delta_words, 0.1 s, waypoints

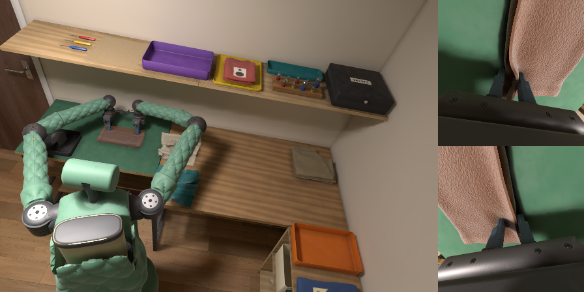R -364 1530 1475, -3 97 -23, 10 23 97, 26. L -564 1530 1488, -3 97 -23, -10 -23 -97, 25. Base. Camera 1547, 11 73 68, 99 -15 0

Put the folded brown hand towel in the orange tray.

R down 4 near 4 tipaway 0 close 8 L down 4 near 4 tipaway 0 close 8 B500500500
